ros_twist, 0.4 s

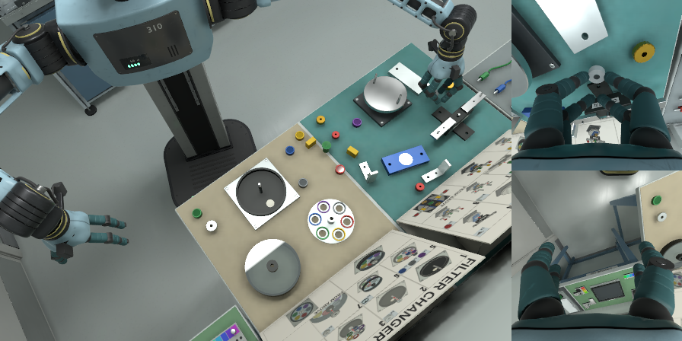R 528 -213 234, 0 0 -100, 0 100 0, 112, tips 19 -66 131, 19 66 131, -19 66 131, -19 -66 131. L 337 718 45, 26 -2 -97, 5 100 0, 19, tips 18 17 131, 19 -18 131, -19 -10 128, -19 8 129. Base. Camera 827 139 995, -41 3 -91, 28 96 -10

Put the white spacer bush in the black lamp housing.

right_twist: {linear: {x: 0.000, y: 0.000, z: 0.000}, angular: {x: 0.00, y: 0.00, z: 0.00}}
right_gripper: {position: 0.112}
right_thumb: {thumb_x: 0.000, thumb_y: 0.000, thumb_z: 0.000}
right_index: {index_x: 0.000, index_y: 0.000, index_z: 0.000}
right_middle: {middle_x: 0.000, middle_y: 0.000, middle_z: 0.000}
right_ring: {ring_x: 0.000, ring_y: 0.000, ring_z: 0.000}
left_twist: {linear: {x: 0.036, y: -0.160, z: 0.149}, angular: {x: 0.00, y: 0.00, z: 0.02}}
left_gripper: {position: 0.003}
left_thumb: {thumb_x: 0.000, thumb_y: -0.012, thumb_z: -0.004}
left_index: {index_x: 0.000, index_y: 0.017, index_z: -0.007}
left_middle: {middle_x: 0.000, middle_y: 0.015, middle_z: -0.006}
left_ring: {ring_x: 0.000, ring_y: -0.016, ring_z: -0.006}
cmd_vel: {linear: {x: 0.000, y: 0.000}, angular: {z: 0.000}}
